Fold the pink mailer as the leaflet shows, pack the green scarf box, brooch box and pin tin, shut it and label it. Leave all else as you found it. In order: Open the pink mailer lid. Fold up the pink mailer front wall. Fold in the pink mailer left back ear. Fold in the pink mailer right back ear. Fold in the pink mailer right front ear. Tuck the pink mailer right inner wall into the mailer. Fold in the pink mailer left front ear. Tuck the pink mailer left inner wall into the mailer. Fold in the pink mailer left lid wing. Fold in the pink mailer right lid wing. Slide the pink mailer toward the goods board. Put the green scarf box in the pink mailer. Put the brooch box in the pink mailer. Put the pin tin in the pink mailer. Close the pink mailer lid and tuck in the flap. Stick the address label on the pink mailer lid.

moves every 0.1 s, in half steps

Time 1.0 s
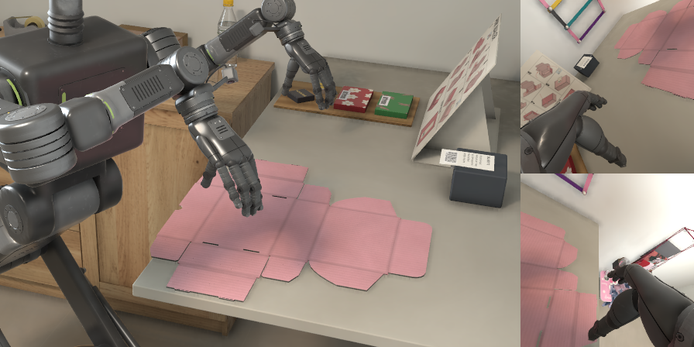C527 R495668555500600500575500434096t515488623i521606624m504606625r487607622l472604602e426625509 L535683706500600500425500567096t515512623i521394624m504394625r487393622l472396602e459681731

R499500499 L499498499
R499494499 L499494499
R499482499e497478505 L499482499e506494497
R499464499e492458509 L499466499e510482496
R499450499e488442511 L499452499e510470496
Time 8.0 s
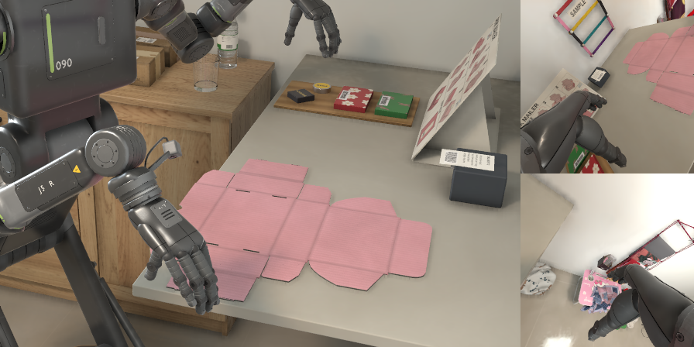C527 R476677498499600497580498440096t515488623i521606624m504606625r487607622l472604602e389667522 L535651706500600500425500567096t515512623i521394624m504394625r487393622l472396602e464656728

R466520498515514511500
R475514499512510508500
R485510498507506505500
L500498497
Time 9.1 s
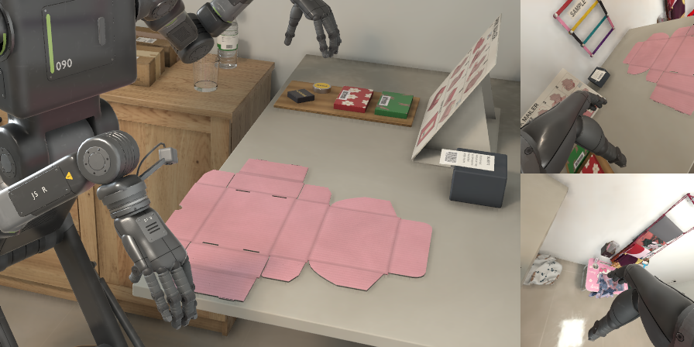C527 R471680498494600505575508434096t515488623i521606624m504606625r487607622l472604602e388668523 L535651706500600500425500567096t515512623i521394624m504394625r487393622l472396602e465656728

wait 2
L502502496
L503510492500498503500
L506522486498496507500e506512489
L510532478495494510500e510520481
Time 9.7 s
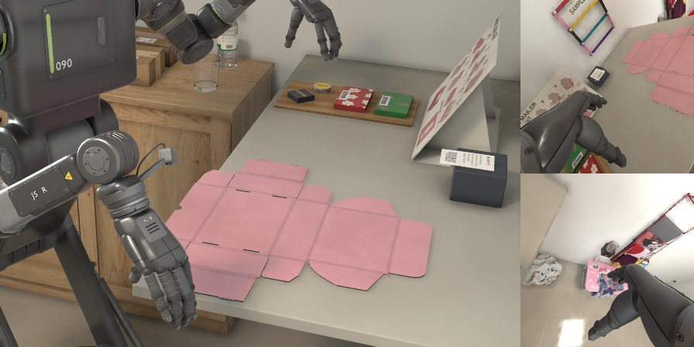C527 R470680498494600505575508434096t515488623i521606624m504606625r487607622l472604602e388668523 L536653705498600499425499566096t515512623i521394624m504394625r487393622l472396602e465656728

L513542470494492511500e511526477
L516552461494492514500e513530472
L518560451495492515500e516534467
L522566440493492517500e519538459
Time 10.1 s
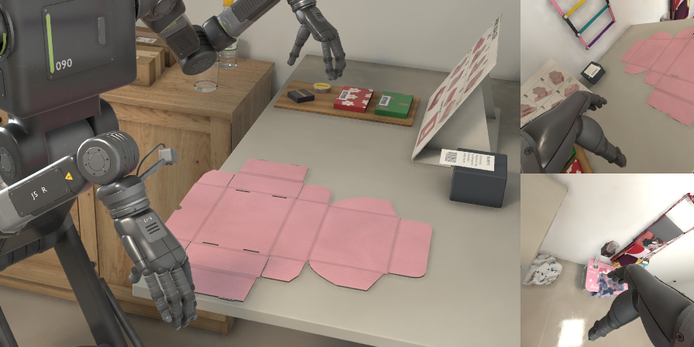C527 R470680498494600505575508434096t515488623i521606624m504606625r487607622l472604602e388668523 L539663698489599495422495562096t515512623i521394624m504394625r487393622l472396602e467662722

L521570428493492517500e522540453
L522572413495492518500e526542448
L521572401496494517500e529540442
L522568386496496517500e534540432
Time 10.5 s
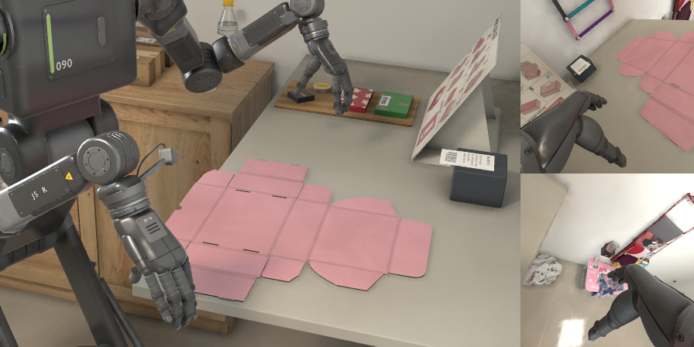C527 R471680498494600505575508434096t515488623i521606624m504606625r487607622l472604602e388668523 L543677682478597490420487558096t515512623i521394624m504394625r487393622l472396602e472670713

L520564375498498515500e537538427
L516554365501500513500e538532423
L512546355502502509500e538528420
L508534348504504504500e540522416
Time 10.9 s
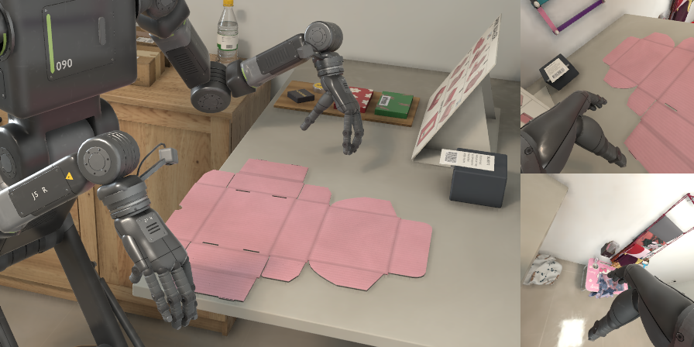C527 R471680498494600505575508434096t515488623i521606624m504606625r487607622l472604602e388668523 L546688660469594490421480558096t515512623i521394624m504394625r487393622l472396602e480676698

L506524345505506503500e542518415
L500510344506506497500e542510415
L496500348507506493500e539504414
L491490352506508489500e536500417
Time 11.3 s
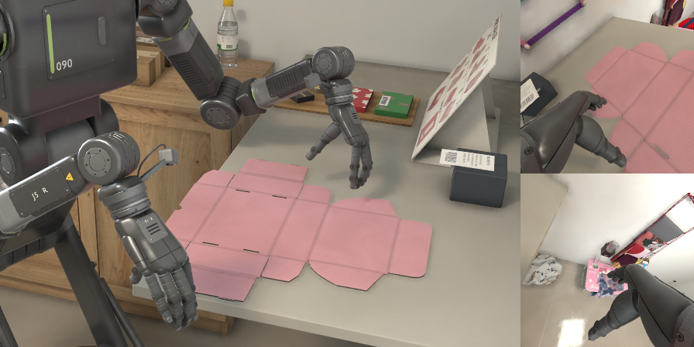C527 R471680497494600505575508434096t515488623i521606624m504606625r487607622l472604602e388668523 L547692627468595496423477560096t515512623i521394624m504394625r487393622l472396602e488679681

L488482361506508486500e536494420
L486476370505508485500e534490427
L485470382507506483500e531486432
L483468394504506483500e528484438
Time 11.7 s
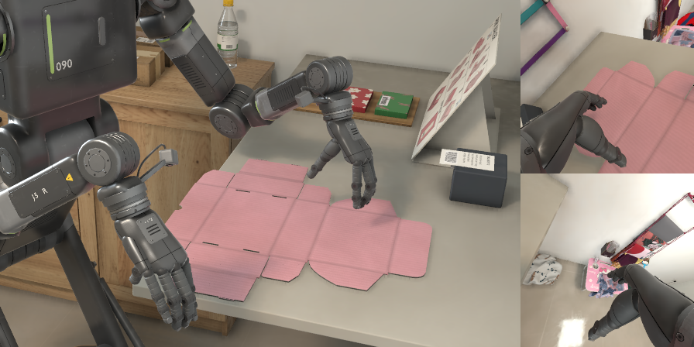C527 R471680497494600505575508434096t515488623i521606624m504606625r487607622l472604602e388668523 L546688601477597502425481563096t515512623i521394624m504394625r487393622l472396602e495677666

L484468407502506482500e523482445
L484470423502506482500e518484454
L485472435502504485500e516484461
L489476451502502487500e513488470
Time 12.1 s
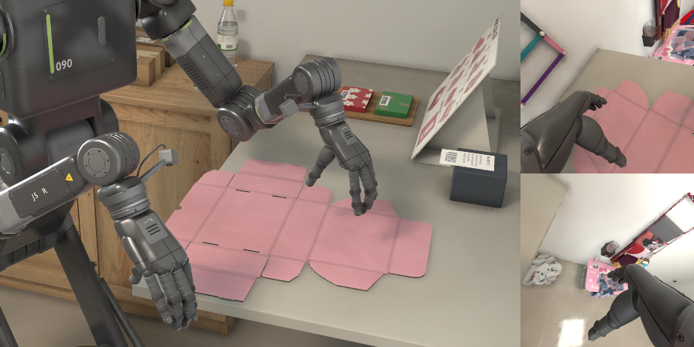C527 R471680497494600506575508434096t515488623i521606624m504606625r487607622l472604602e388668523 L543683585488599506425488565096t515512623i521394624m504394625r487393622l472396602e500673656

L489480464499502490500e508490476
L493486477e504494486
hold
hold
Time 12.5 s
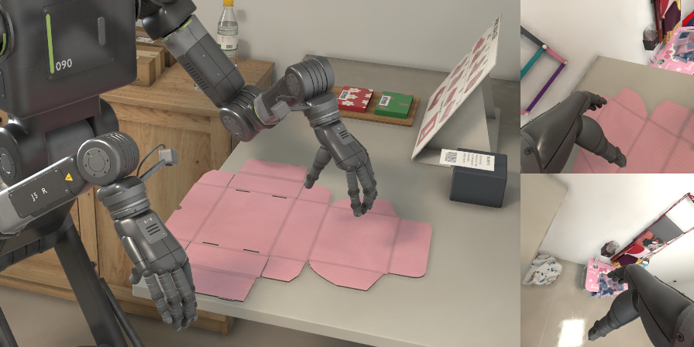C527 R471680497494600506575508434096t515488623i521606624m504606625r487607622l472604602e388668523 L542680579493600506425491566096t515512623i521394624m504394625r487393622l472396602e501672653

L499498501501500499500
hold
L499498501
hold
hold
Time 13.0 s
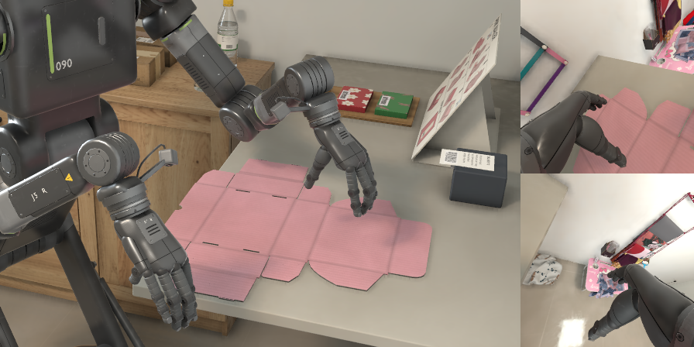C527 R471680497494600506575508434096t515488623i521606624m504606625r487607622l472604602e388668523 L542680579493600506425491566096t515512623i521394624m504394625r487393622l472396602e501672653

L498496504
hold
hold
hold
B499500501
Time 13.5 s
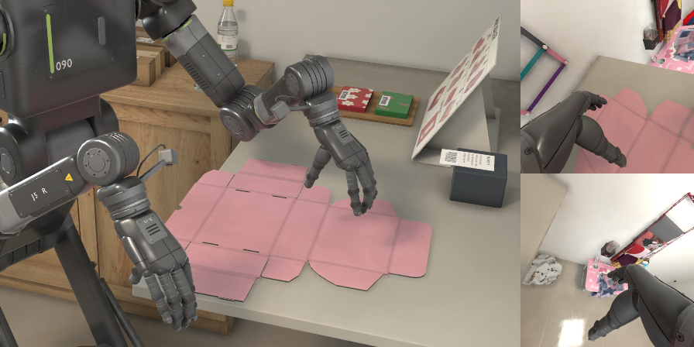C527 R471680497494600506575508434096t515488623i521606624m504606625r487607622l472604602e388668523 L542680579493600506425491566096t515512623i521394624m504394625r487393622l472396602e501672653

B493500510
L497498503 B482500525
R497494505500500500500 B469500541
B459499555
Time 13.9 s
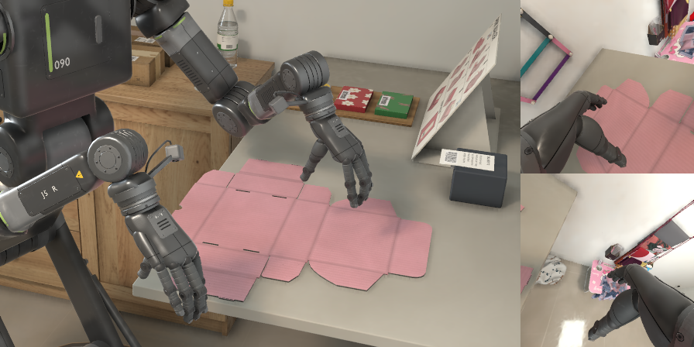C527 R474681505493600506579509439096t515488623i521606624m504606625r487607622l472604602e389668526 L540681592493600506421490561096t515512623i521394624m504394625r487393622l472396602e494672664

B452498565
B448498571
B447498571
B451498567
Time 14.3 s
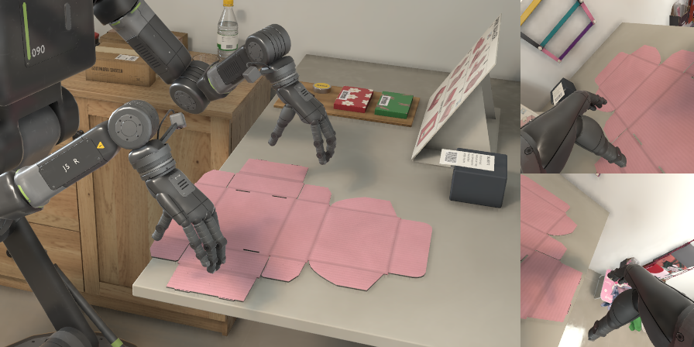C527 R478680531492600504588509454096t515488623i521606624m504606625r487607622l472604602e392668537 L528680627492600504412491546096t515512623i521394624m504394625r487393622l472396602e467672692

B456498560
B465499548
B476500533
B488500517
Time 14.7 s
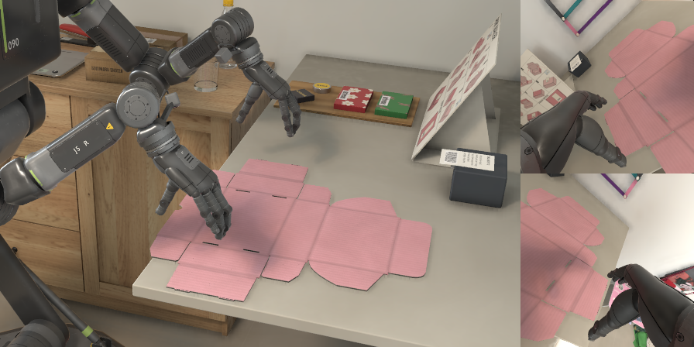C527 R478680555492600502595508470096t515488623i521606624m504606625r487607622l472604602e393668545 L510680659492600503405492530096t515512623i521394624m504394625r487393622l472396602e444672710

R504504496
hold
L503500497
hold
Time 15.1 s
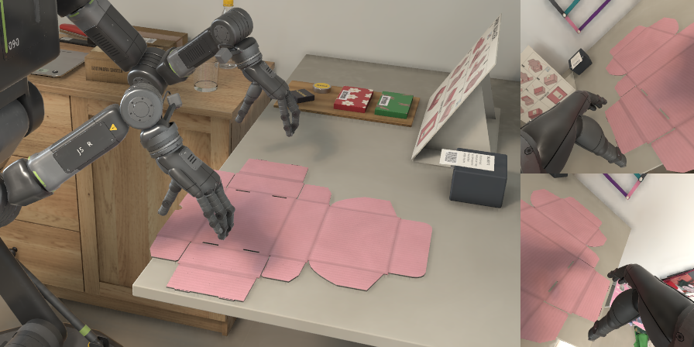C527 R479681555492600503595509470096t515488623i521606624m504606625r487607622l472604602e393668545 L511680659491600503405491530096t515512623i521394624m504394625r487393622l472396602e443672710

hold
hold
hold
hold
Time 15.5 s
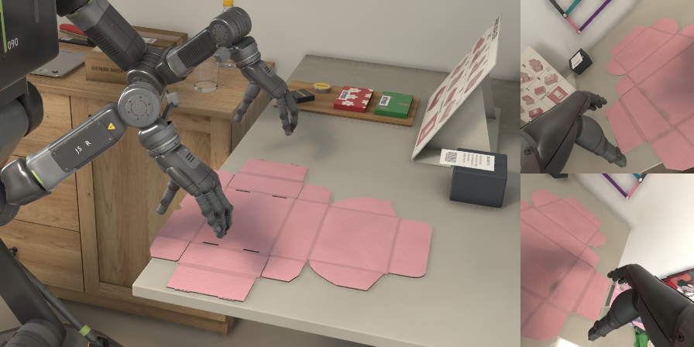C527 R478680555492600503595509470096t515488623i521606624m504606625r487607622l472604602e392668545 L510680660492600503405491529096t515512623i521394624m504394625r487393622l472396602e443672710

hold
hold
R519510494t500501500i500499500m500499500r500499500l500499500 L517512495t500499500i500501500m500501500r500501500l500501500
R543526488500498500500t500506501i500494501m500493500r500493500l500495503 L537526488500498500500t500494501i500506501m500507500r500507500l500505503
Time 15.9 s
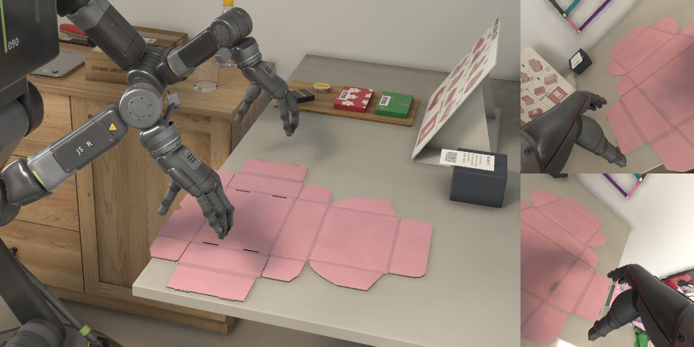C527 R480681555492600503595509470096t515488623i521605624m504606625r487607622l472604602e393667545 L512681659491600503405491529096t515512623i521395624m504394625r487393622l472396602e443672710

R566542481t500511501i500489501m500488500r500488500l500492504 L559542482t500489501i500511501m500512500r500512500l500508504
R578548479500498500500t500515501i500486501m500488500r500488500 L572550479499496499500t500485501i500514501m500512500r500512500
R578550476499498499500t500513500i500488500m500488500r500488500l501493503 L571554480t500487500i500512500m500512500r500512500l501507503
R571550480499496499500t500508500i500494500m500493500r500494500l501494502 L561552481t500492500i500506500m500507500r500506500l501506502
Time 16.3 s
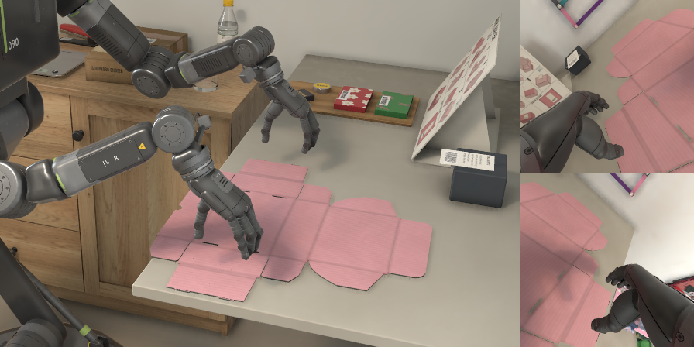C527 R494690551491600503596510472073t515503624i521590626m504593625r488593622l472596606e401665549 L525691655491600503404490528073t515497624i521410626m504407625r488407622l472404606e447669704

R552550486t500512500i500494500m500495500r500493500l500492503 L542550487500498497500t500488500i500506500m500505500r500507500l500508503
R532548490t500504500i500498500r500498500l500493502 L526548493t500496500i500502500r500502500l500507502
R512548495t500504500r500496500 L509544498t500496500r500504500
R500542500t501518498i500491500m500494500 L497538500t501482498i500509500m500506500
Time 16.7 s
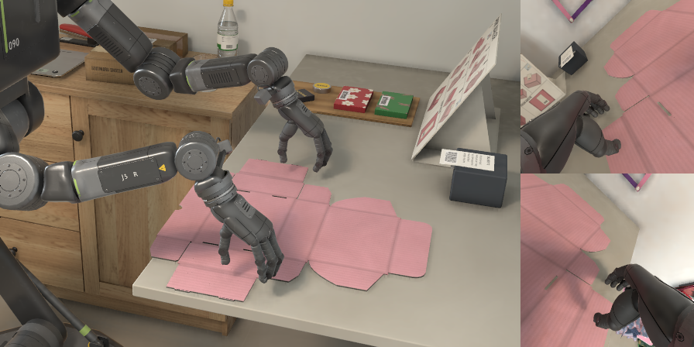C527 R502700549491600502596509473061t515511624i521586625m504588625r488587622l472587609e406664552 L531701653491600503404491527061t515489624i521414625m504412625r488413622l473413609e448669701

R494528503t500498500i500498500m500498500 L493524501t500502500i500502500m500502500
Rm500497500 L496512501m500502500r500501500
hold
hold
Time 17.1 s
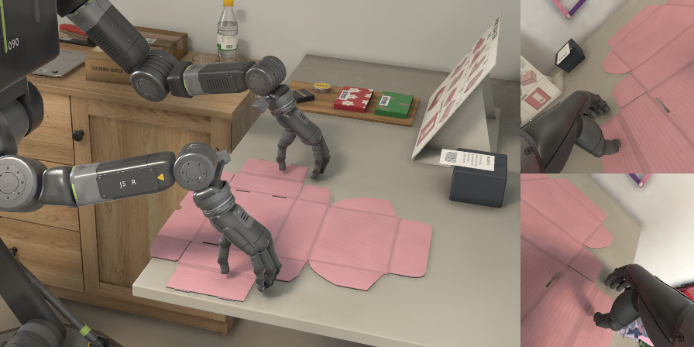C527 R502704549491600502596509473058t515510624i521584625m504585625r488585622l473587609e404665553 L531704654492600503404491527059t515489624i521416626m504415625r488415622l473413609e447670701

Rt500499500 Lt500501500
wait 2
R497494503 L497494500
hold
R497496503
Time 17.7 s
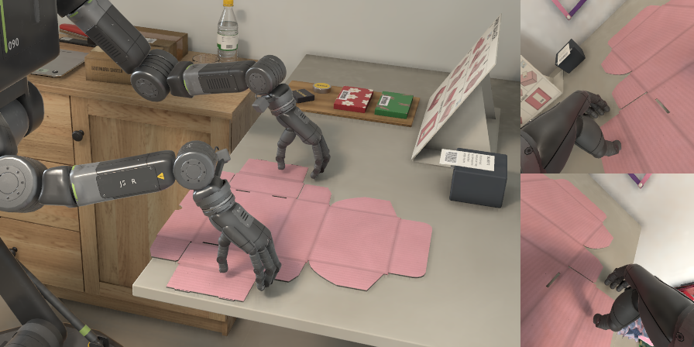C527 R501704549491600502596509473059t515509624i521584625m504584625r488585622l473587609e404665553 L531704653492600503404492527060t515491624i521416625m504415625r488415622l473413609e447670701

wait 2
R497498500
L499500501
R497500500
R499502501 L499502501
R499504501 L499502501
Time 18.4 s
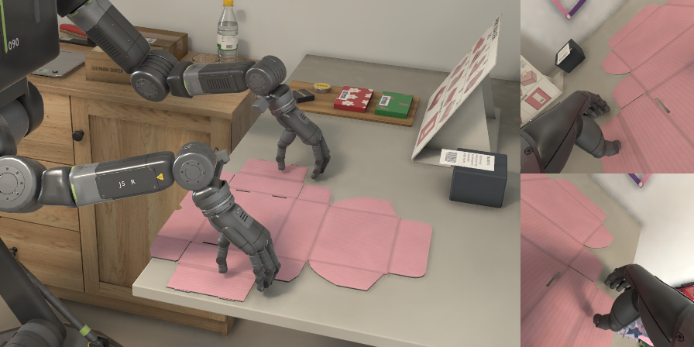C527 R501704549491600502596509473059t515509624i521584625m504584625r488585622l473587609e404665553 L531704653492600503404492527060t515491624i521416625m504415625r488415622l473413609e447670701

L497502500
R496502501 L497502500
R489502502 L489502502
R478502506 L480502505
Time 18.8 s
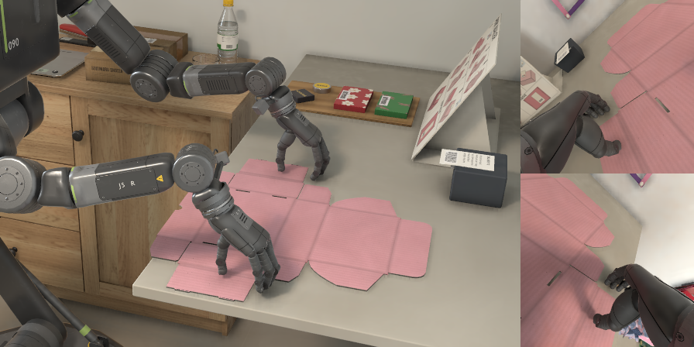C527 R501705549491600502596509473059t515509624i521584625m504584625r488585622l473587609e404666553 L530705653492600503404492527060t515491624i521416625m504415625r488415622l473413609e446670701

R465502509 L467502511
R455502516 L458502513
R444502518 L448502520m500501500
R438504521 L441502521
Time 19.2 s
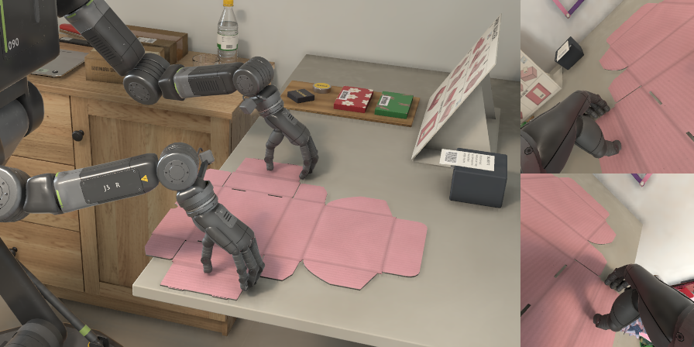C527 R493706552492600502596508473060t515509624i521584625m504584625r488585622l473587609e396670551 L523706656493600503404492527061t515491624i521415625m504415625r488415622l473413609e441674705

R434504522500502500500 L436502522500502503500
R434502522 L436500522
R436500522 L441500521
R442500519 L445500520
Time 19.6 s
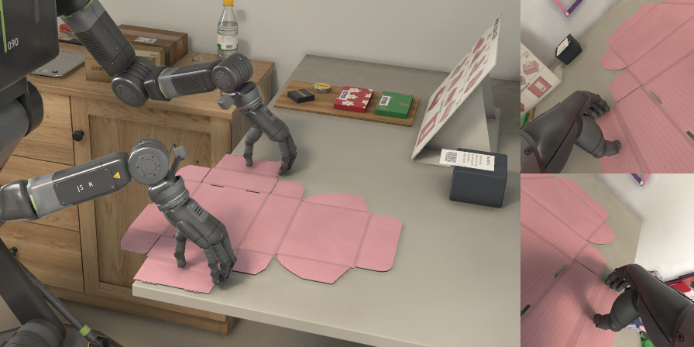C527 R481706556493600502596507472060t515509624i521584625m504585625r488585622l473587609e385675550 L511706660492600502404492528060t515491624i521415625m504415625r488415622l473413609e433679712

R461500513 L463500512i500501500
hold
Li500502500
hold
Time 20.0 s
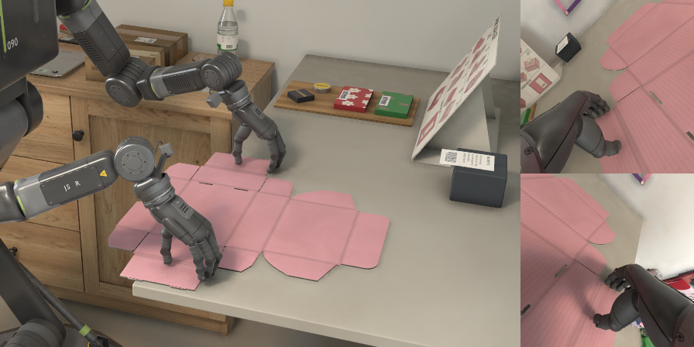C527 R476706558492600502596508472060t515509624i521584625m504584625r488585622l473587609e381676550 L507706661492600502404492528060t515491624i521415625m504416625r488415622l473413609e430680714

hold
R504476499 L501476499
R509456495501498499500 L497454497499502499500
R521446481502484490500 L473444484496506493500i500499500
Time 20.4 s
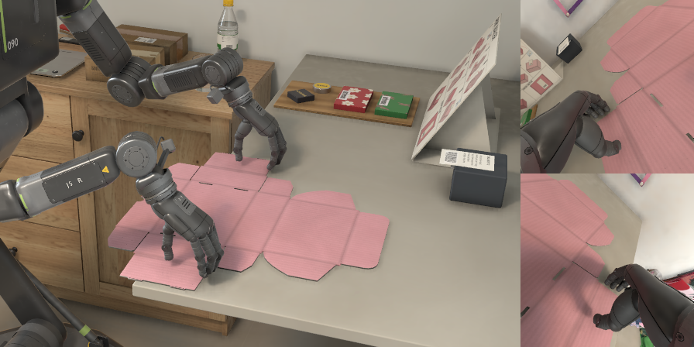C527 R477702557492600502596508473059t515509624i521584625m504584625r488585622l473587609e383675549 L507702661492600502404492528059t515491624i521417625m504416625r488415622l473413609e431679714

R526460469504470483500 L438458472495510488500i500499500
R526476460504460478500 L411478464492512485500
R523492460504458475500 L403492461491512484500
R525500459506456473500 L400500460491512484500
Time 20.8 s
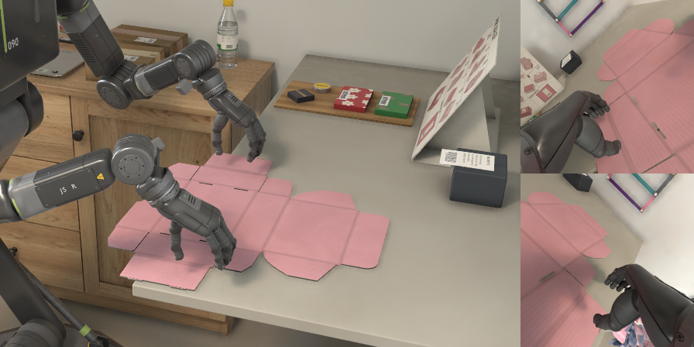C527 R483697551504600504600496496059t515509624i521584625m504584625r488585622l473587609e382671543 L493697655501600498406502535060t515491624i521416625m504416625r488415622l473413609e422683717

R525502459506456473500 L402502462491514484500
R525502459506458473500 L402502462491514484500
R525502459504458475500 L402502462490514482500
R526504460504456475500 L402502462490514482500
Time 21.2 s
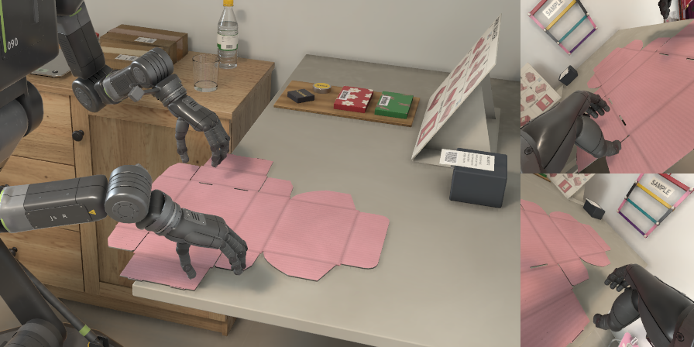C527 R488698543519597512595479524059t515509624i521584625m504584625r488585622l473587609e381667538 L474697646513599492411515543060t515491624i521416625m504416625r488415622l473413609e406687720

R526502458503456473500 L402502462491514484500
R528504459504456472500 L402504462491514484500
R528502462504460475500 L402504462491514484500
R518500478504474483500 L403504463491512484500e417492518
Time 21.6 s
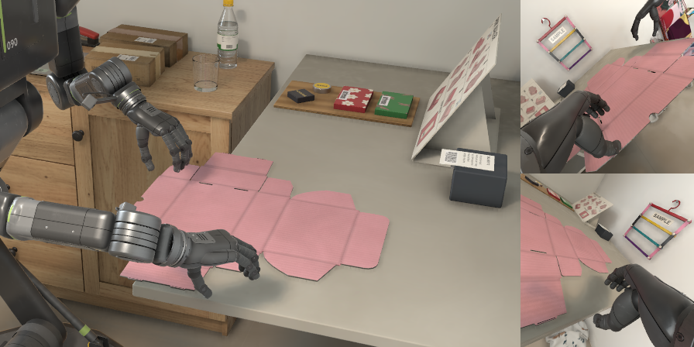C527 R494699535531592522579462549059t515509624i521584625m504584625r488585622l473587609e391663538 L455698638523596484418528550060t515491624i521416625m504416625r488415622l473413609e389687723

R507498493499488493500 L406502464491512484500
L414502467491512484500
L428502473494510487500
R500500500500500500500 L456502483496506493500
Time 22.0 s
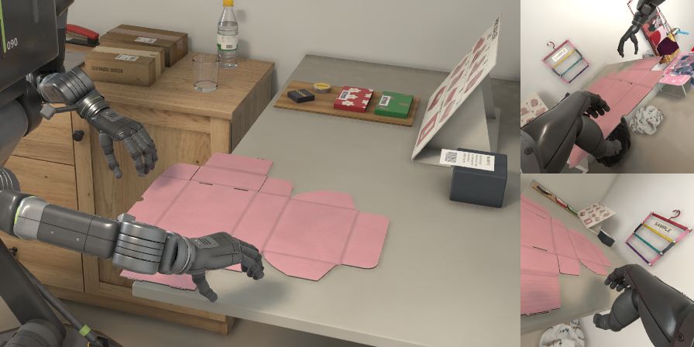C527 R495698534533591524575460553059t515509624i521584625m504584625r488585622l473587609e394661539 L439698631532592477425539554060t515491624i521416625m504416625r488415622l473413609e374685725

hold
hold
R503498503 L503500503
hold
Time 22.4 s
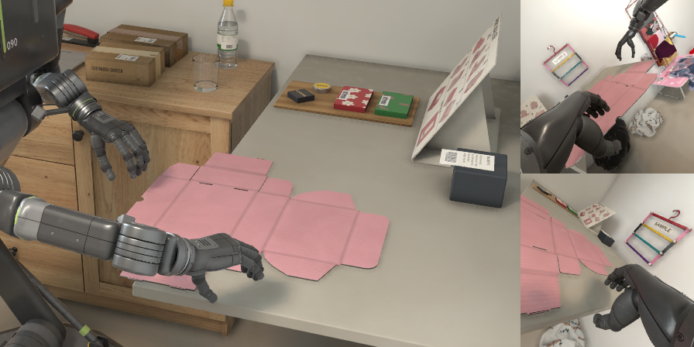C527 R495699534533591524575459553059t515509624i521584625m504584625r488585622l473587609e394661539 L436698630532591476426540554060t515491624i521416625m504416625r488415622l473413609e372684725

hold
hold
L503500503
R501500501 L505502503
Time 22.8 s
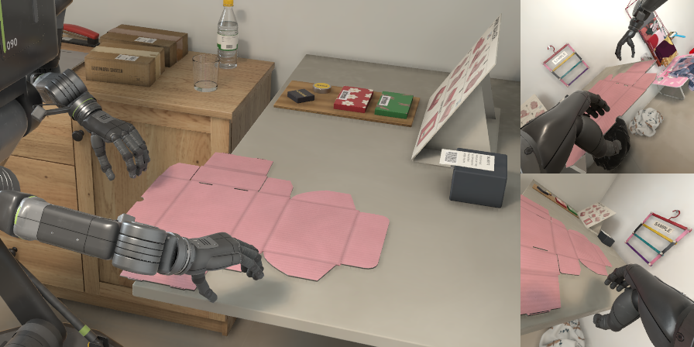C527 R495699534533591524575459553059t515509624i521584625m504584625r488585622l473587609e394661539 L436698630532592476426540554060t515491624i521416625m504416625r488415622l473413609e372684725

R503500503
R503500503
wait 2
Lt503499500i500497500m500499500
Lt527484500i501485498m500490501r500497500
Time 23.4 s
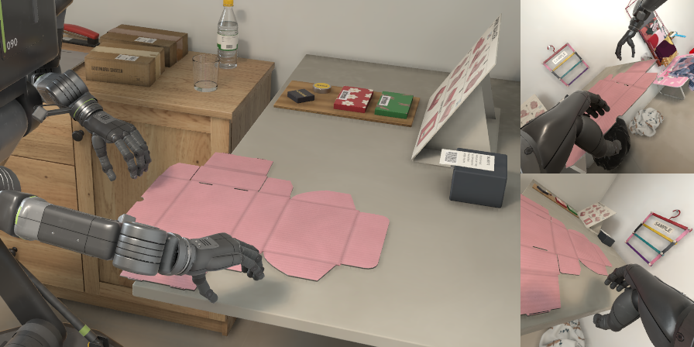C527 R495699534533591524575459553059t515509624i521584625m504584625r488585622l473587609e394661539 L437699630532592476426540554060t516491624i521415625m504416625r488415622l473413609e373684726

Lt550460488i503462489m500471500r499484500l498494498
Lt552438470i505452479m500448490r497465494l493481491
Lt525427455i504461478m500445478r496450481l490472484
Lt493439458m500460477r496458478l490474482
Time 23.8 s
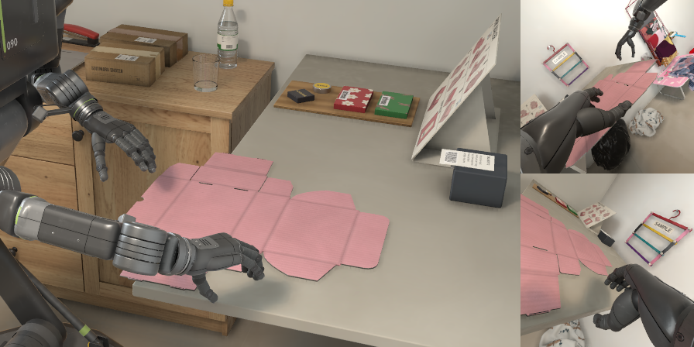C527 R495699534533591524575459553059t515509624i521584625m504584625r488585622l473587609e394661539 L437699630532592476426540554051t575433599i525368608m504366618r485381617l467396602e373684726

Lt483464475i501491492l494484487
Lt488486491i501494493m500493493r499492492
Lt493495498r499497496l499495494
Rt503501500i500503500m500501500 Lt496498501
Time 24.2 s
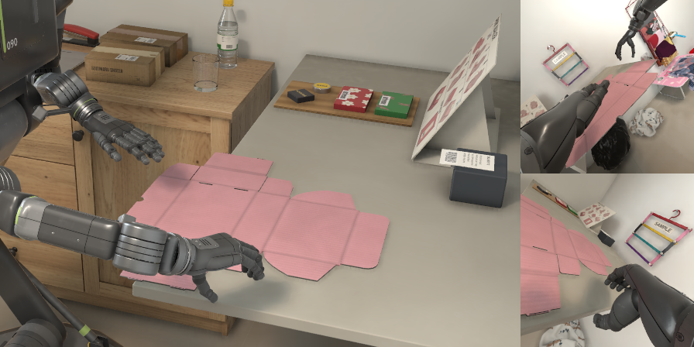C527 R495699534533591524575459553059t515509624i521584625m504584625r488585622l473587609e394661539 L437699630532592476426540554030t559397575i527358598m504347602r483357599l461380588e373684726

Rt527516500i501515498m500510501r500503500 Lt497499500i500499499
Rt550540488i503534490m500531500r499519499l498506498
Rt552562470i504546481m500554488r497541491l493519491
Rt525573455i504539479m500556477r496548482l490528484
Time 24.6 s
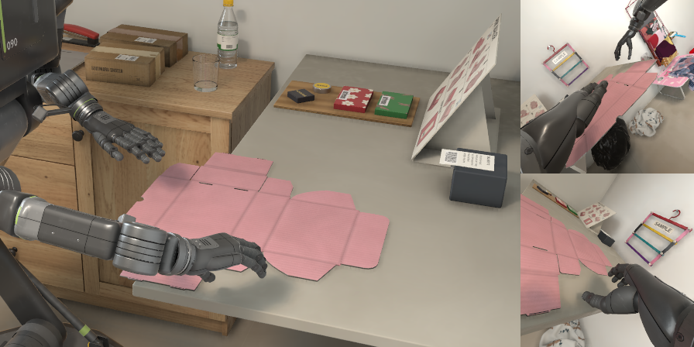C527 R495699534533591524575459553057t563543615i523616617m504614626r487604621l470593607e394661539 L437699630532592476426540554030t556396575i527357597m504347602r482355597l460377585e373684726

Rt493561458m500533482l491526482
Rt483537474i502509492m500512490
Rt488514490i501507492m500507493r499509491
Rt494504498m500505495r499507493l498505494
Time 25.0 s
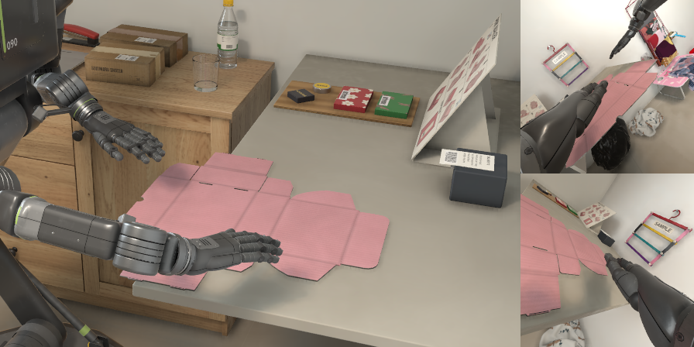C527 R495699534533591524575459553026t559602574i526639601m504649606r483639603l462619590e394661539 L437699630532592476426540554030t556396575i527357597m504347602r482355597l460377585e373684726

R501508501t496501502 L501510501
R503528503m501501499 L501532501
R505546506t498501500 L500556500e503494516
R507554507 L500574500e516496521
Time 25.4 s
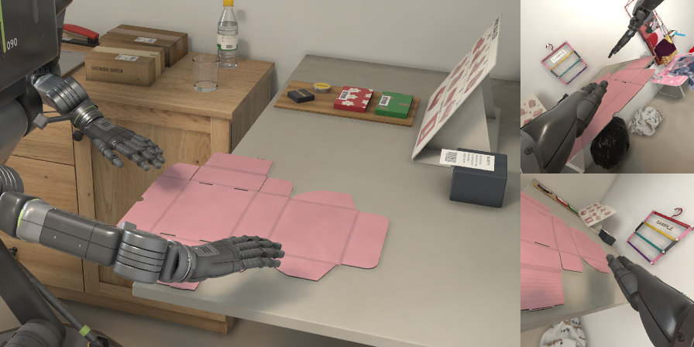C527 R496704534533591524575459553029t556603575i527643597m505653602r483644598l460623585e396662541 L437704630532592476426540554030t556396575i527357597m504347602r482355597l460377585e372683727

R505554506 L499584499e513498515
R505554506 L501580499
R505554503 L499568499
R505554503 L500552500
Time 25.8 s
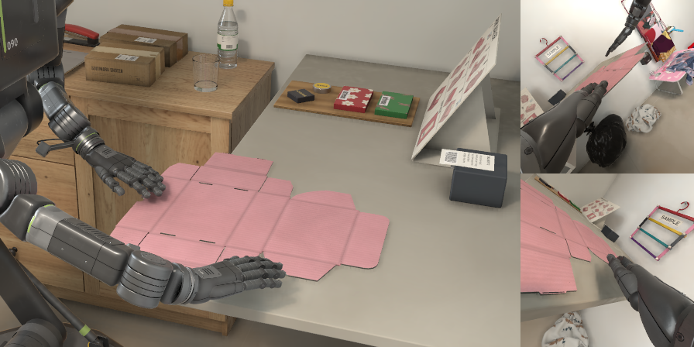C527 R497715535533591524575459553029t555604574i527643597m505653602r483644598l460623585e401661544 L437720630532592476426540554030t556396575i527357597m504347602r482355597l460377585e373683728

R504544504 L500542503e479498489
R503524506 L501536501
R508506512 L500530503500500500500
R521498524500504500500 L500516500m500501502r500501501
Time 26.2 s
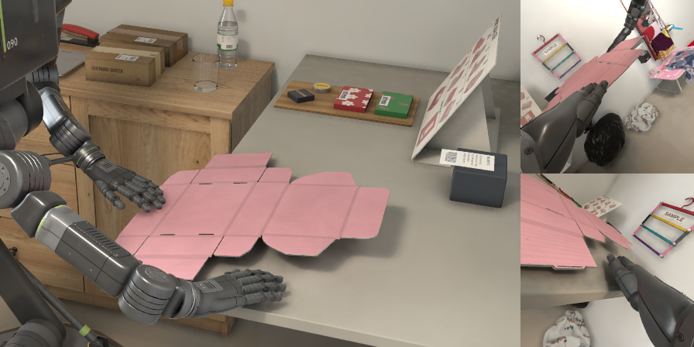C527 R497721536533591524575459553029t555604574i527643597m505653602r483644598l460623585e405659546 L437727630533591476427541554030t556396575i527357597m504346600r482354597l460377585e370683726

R536498540500508500500
R543500551499510501500 Lm501502503
R546500558499510501500 Lm501501502
R546500558500510500500 Lm501501501r501501501
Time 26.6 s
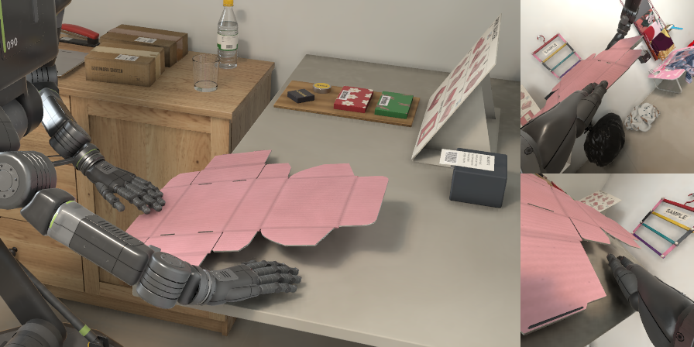C527 R504721543533592523577460549029t555604574i527643597m505653602r483644598l460623585e407662551 L437728630533591476427541554030t556396575i527357597m504346601r482355597l460377585e370683726

R545498556500510500500
R543498551499508499500 L501500501m501502502
R535498539499506499500 L503492500m501501501
R519500521 L506474500m500500499r500499500
